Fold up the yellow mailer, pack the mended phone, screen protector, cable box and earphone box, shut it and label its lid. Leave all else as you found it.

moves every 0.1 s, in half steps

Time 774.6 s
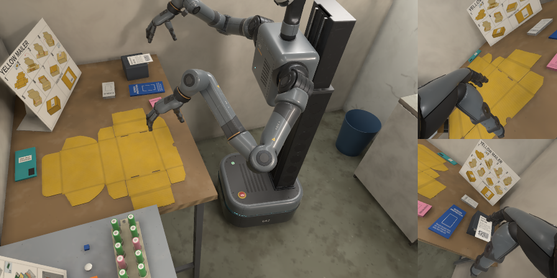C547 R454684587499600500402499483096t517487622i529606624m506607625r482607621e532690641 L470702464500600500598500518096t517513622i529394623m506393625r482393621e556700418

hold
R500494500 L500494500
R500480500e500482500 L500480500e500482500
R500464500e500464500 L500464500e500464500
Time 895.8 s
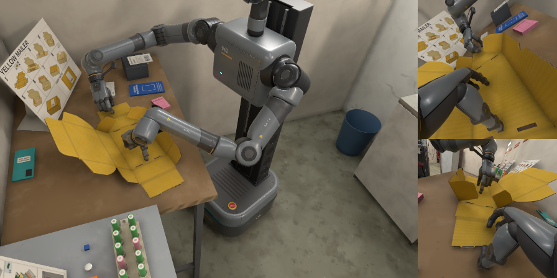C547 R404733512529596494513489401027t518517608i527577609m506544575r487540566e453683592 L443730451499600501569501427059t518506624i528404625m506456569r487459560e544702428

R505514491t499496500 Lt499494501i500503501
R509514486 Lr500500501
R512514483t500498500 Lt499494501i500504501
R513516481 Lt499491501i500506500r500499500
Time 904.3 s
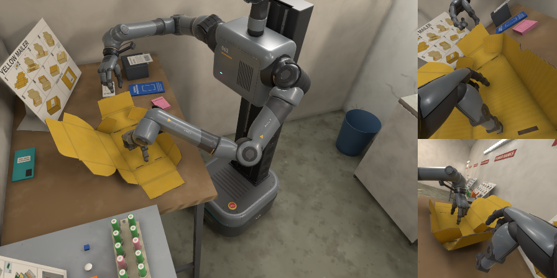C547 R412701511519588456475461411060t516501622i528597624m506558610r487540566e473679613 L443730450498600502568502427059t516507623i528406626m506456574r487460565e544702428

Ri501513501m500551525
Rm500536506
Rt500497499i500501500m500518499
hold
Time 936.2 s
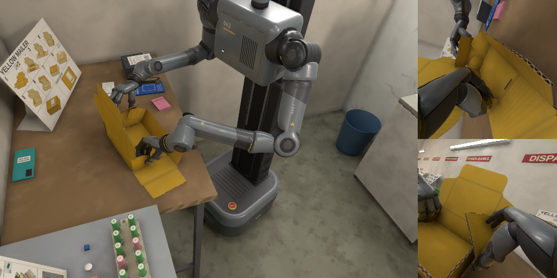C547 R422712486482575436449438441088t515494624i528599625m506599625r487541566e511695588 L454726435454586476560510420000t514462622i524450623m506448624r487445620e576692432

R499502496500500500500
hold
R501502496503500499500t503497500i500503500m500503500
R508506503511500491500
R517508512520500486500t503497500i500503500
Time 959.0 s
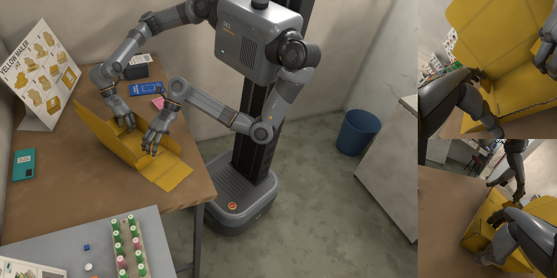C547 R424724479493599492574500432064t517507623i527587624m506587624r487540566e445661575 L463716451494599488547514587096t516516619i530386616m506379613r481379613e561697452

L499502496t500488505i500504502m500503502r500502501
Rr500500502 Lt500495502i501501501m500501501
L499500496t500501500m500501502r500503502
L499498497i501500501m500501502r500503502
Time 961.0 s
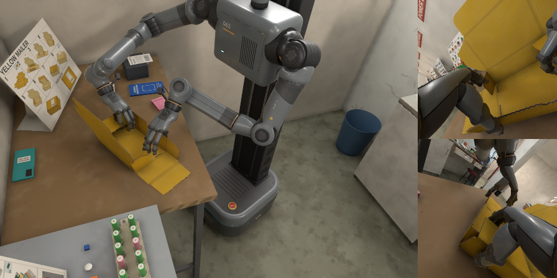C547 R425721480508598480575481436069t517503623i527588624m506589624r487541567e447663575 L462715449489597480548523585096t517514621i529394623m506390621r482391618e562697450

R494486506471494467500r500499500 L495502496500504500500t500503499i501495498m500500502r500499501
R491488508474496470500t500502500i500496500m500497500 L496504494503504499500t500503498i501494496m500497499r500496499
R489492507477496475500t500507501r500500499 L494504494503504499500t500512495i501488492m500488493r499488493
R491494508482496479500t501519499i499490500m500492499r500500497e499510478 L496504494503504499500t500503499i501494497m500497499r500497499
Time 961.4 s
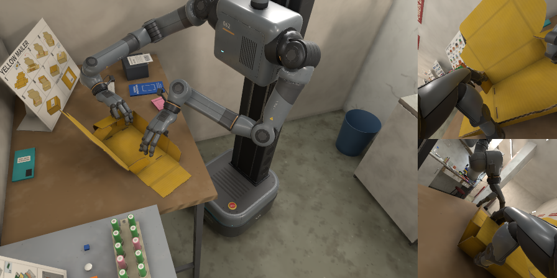C547 R423718481529588462570453446066t517503624i527586624m506586625r487540567e448668572 L461716448489598481551522583096t516521618i530387620m506385620r481385616e562697449

R492496506487498483500t501531497i499486500m500487498e498506482 L496506494503504497500t500504498i501495496m500496498r500496498
R494498504489498488500t502532496i499484500m500488498r500500497e499506485 L496506494503504497500t500506496i501493494m500493495r499493495
Rt502532495i499482499m500489498r500500497 L497504497503502499500t501509491i501492493m500491493r499491493
R500498500499500497500t502523497i499485499m500497500r500500497 Lt502507491m500493494
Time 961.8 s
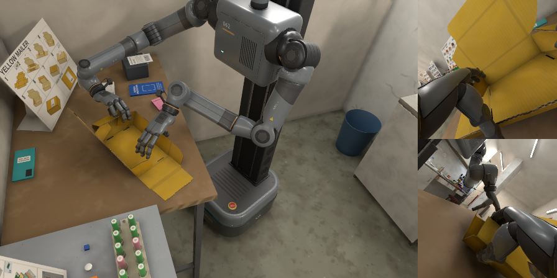C547 R422718482538582456566443450050t516512624i527584624m506574623r487541564e448669569 L460717447490598483553520582096t516529614i531380615m506379616r481379612e562697448

Rt502514499i499488500m500502501r500500497 Lt502502494
Rt502508499i500494500m500505501r500500497 Lm500499499r500499499
R499500502t502505500i500495501m500506501 L499500502
Rt501502500i500496500m500506501r500500497
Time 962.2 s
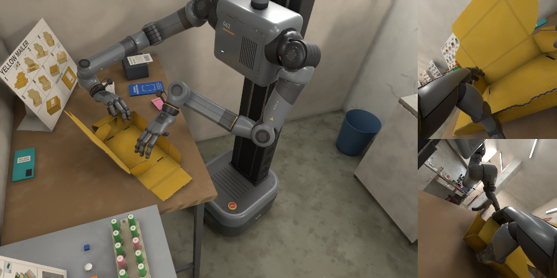C547 R422718482538581456565443450051t517511623i527582624m506576623r487541560e448669569 L460717447490598484553519583096t518528612i531376611m506374612r480375609e562697448

Rt501501500i500497500m500505501r500501498 Lt499505495
Rt500501500i500497500r500501499 Lt499506494
Rr500500502 Lt499505495
Rt500502500i500498500m500501500r500500503 Lt499503498
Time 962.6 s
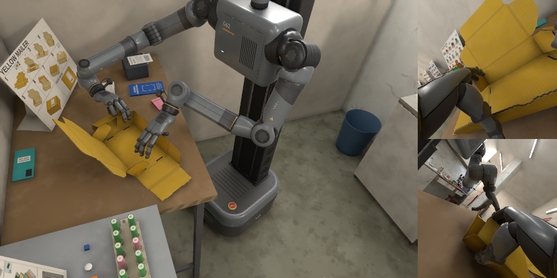C547 R422718482538581456565443450056t517509623i527582624m506581624r487542559e448669569 L460717447490598484553519583096t518530611i531376611m506374612r480375609e562697448

Rm500501500r500500503
Rt500504500r500500502 Lt499502499
Rt500505500i500497500
Rm500499500
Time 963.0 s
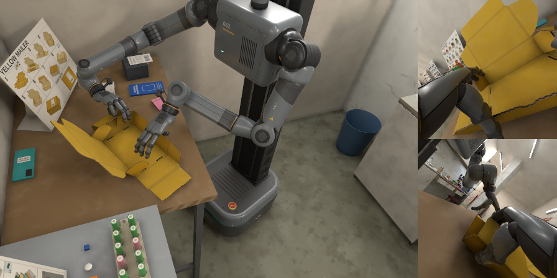C547 R422718482538581456565443450057t517508623i527583624m506582624r487541562e448669569 L460717447490598484553519583096t517532610i531376611m506374612r480375609e562697448

Rt500506500r500500499
Rt500505500 L500496500t500504497i500496496m500496496r500496496
L500486500t500505496i501494495m500495495r499495495
Rr500500499 L500476500t500504497
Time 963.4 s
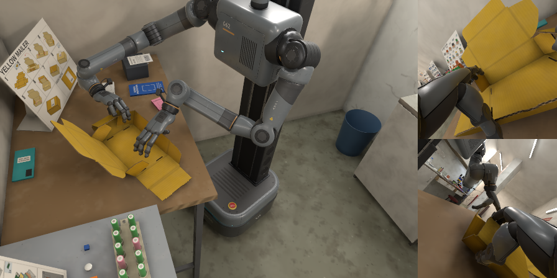C547 R422718482538581456565443450056t517509623i527582624m506581624r487541561e448669569 L460715447490598484553519583096t517535607i532371607m506370608r480371605e561697448

Rt500504500 L500470500i500498498
L501472492503502499500m500499500
Rm500501500 L498484470509506492500e497490478
Rr500500501 L494496449515510488500e493482458
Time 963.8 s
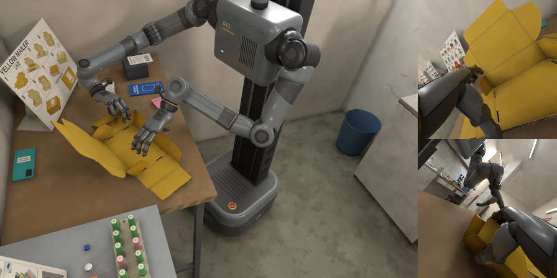C547 R422718482538581456565443450057t517509623i527582624m506581624r487541561e448669569 L459711443493599488556514582096t517536606i532370606m506369607r480370604e560695446

L483504446517510487500e486476453
R501500498 L477508454517508489500e481480468
Rt500505500m500499500 L485514476513506492500
L496518494508502494500
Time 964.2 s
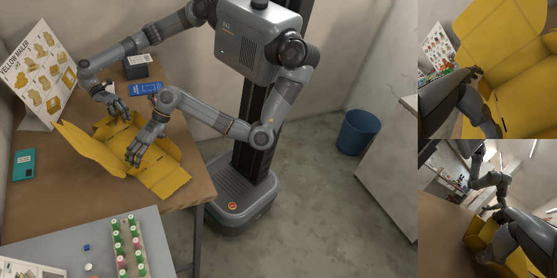C547 R422718482538581456565443450057t517509623i527582624m506581624r487541561e448669569 L456713436500600499561501579096t517536606i532370606m506369607r480370604e557692439

Rr500500499 L499514502505500497500
L501510503503500497500
Rt500504500 L507506504503500499500
Rm500501500 L511502510
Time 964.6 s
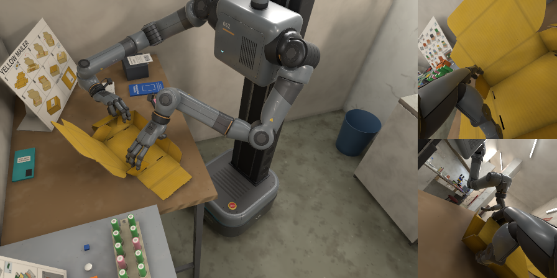C547 R422718482538581456565443450056t517509623i527582624m506581624r487541561e448669569 L457715437502600503561497579096t517536606i532370606m506368607r480370604e557692440

Rr500500501 L514500515
L516502516501500498500
L516504516m500502501
R500500500 L516506516500500500500
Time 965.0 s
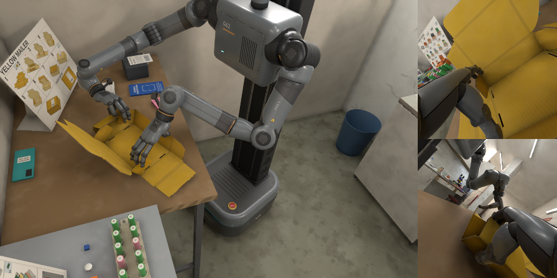C547 R422718482538581456565443451057t516509623i527582624m506582624r487541562e448669569 L460715440502600502561497579096t517536606i532370606m506367607r480370604e559693441

L516512516497500503500
L514518513492500506500
Rt501505500m500499500 L509522510489500509500m500503502e526510511
Rt502506500r500500499 L504522506488500511500i500501501r500503503e524510510
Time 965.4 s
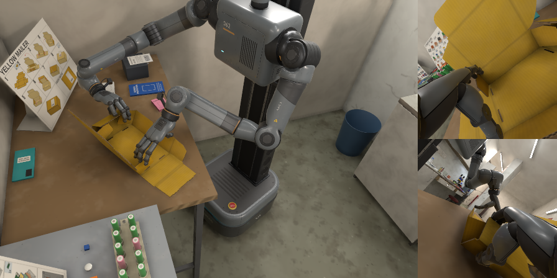C547 R423718482538581456566443451058t515507623i527582624m506581624r487541562e448669569 L462718442496600495561507579096t517537606i532370606m506367606r480370604e564695443

Rt502508500i500497500 L502514501492500506500t499495504i500503502m500504502
Rr500500498 L501508496497500501500t499489508i500506504m500506503r501505505
Rt502507500 L497502495500500500500t499481512i500510506m500508505
L497500495t500477512i500512506m500509505r500503503
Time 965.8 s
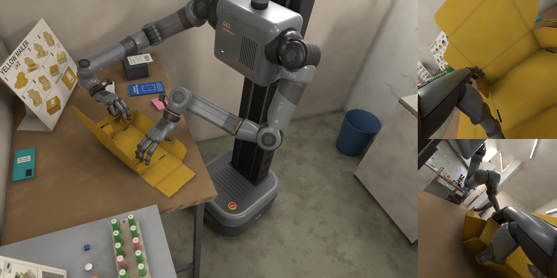C547 R422718482538581456565443451057t516508623i527582624m506581624r487541560e448669569 L462718442493599491561511579096t516523616i531379612m506371608r480375609e566696443

Rt501506500 L497500495t500479509i500512506m500511506r500504503
Rt500505500 L497500495t500489504i500506503m500508505
Ri500498500r500500501 L497500497t500492503i500504502m500507504r500503502
Rm500501500 L497500497t500493503i500504502m500507504r500502502
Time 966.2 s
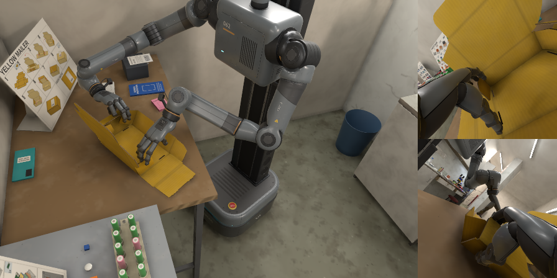C547 R423718482538581456565443451057t516508623i527582624m506581624r487541560e448669569 L461717441493599490561512579096t516508623i530387616m506376611r480378612e565695443

Rt500504500 Lt500492502i500504503m500507504r500502502
Rr500500501 Lt500489502i500510506m500513508r500502502
Rt501505500 Lt501523492i501492499m500503505r500502501
Rt501506500m500499500 Lt501526491m500502504
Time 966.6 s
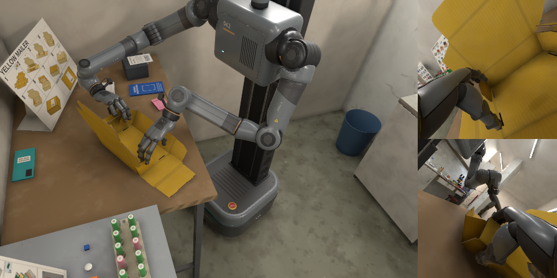C547 R423718482538581456565443450057t516508623i527582624m506582624r487541561e448669569 L461716441493599490560512579096t517511622i530388619m506380616r481381614e565695443

hold
Lm500503503
Rr500500499
Lm500506503
